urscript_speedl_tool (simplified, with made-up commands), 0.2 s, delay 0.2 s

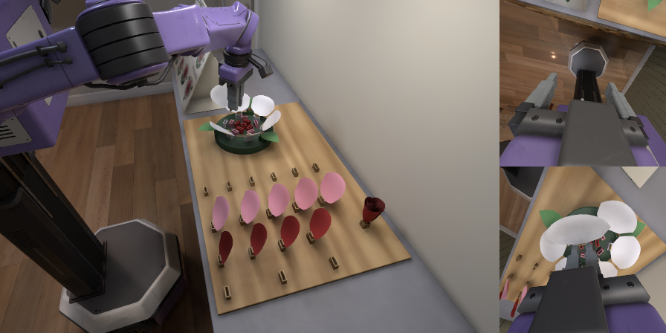R -45 428 678, -9 99 5, 46 0 89, 13. L -360 299 749, 0 100 0, 30 0 -95, 94. Base. Camera 557, -1 71 71, 100 1 0

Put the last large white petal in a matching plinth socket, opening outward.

right: speedl(in_tool([0.007, 0.005, 0.011, 0.03, 0.02, -0.06]), a=5)
right: rq_move(228)
left: speedl(in_tool([0.000, 0.000, 0.000, 0.00, 0.00, 0.00]), a=5)
left: rq_move(0)
set_base([0.000, 0.000, 0.00])
